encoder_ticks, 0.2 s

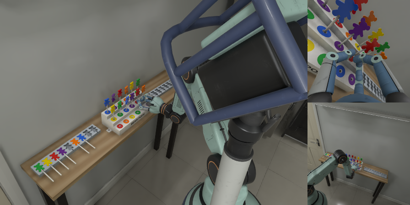R joints 34 49 115 -38 -76 76, 576 -236 97, 99 4 -14, 9 -91 40, 12, tips 0 -18 147, -6 -4 134, -14 10 146. Torso joints 291. Base. Camera -62 537 908, 44 -63 -64, -77 -63 9
2436,2602,3360,1619,1184,2908,12,0,-18,147,-6,-4,134,-14,10,146,291,0,0,2048

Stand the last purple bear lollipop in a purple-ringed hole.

2396,2517,3434,1633,1295,2921,12,0,-18,146,-6,-4,134,-15,9,146,291,0,0,2048
